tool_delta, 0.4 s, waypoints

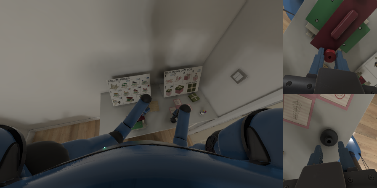R 319 867 271, 0 100 0, 67 0 -74, 38. L 9 802 302, -10 99 -9, -66 0 75, 27. Base. Camera 941, 0 85 53, 100 0 0

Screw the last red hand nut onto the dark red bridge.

R500500500 L499500508500500501473
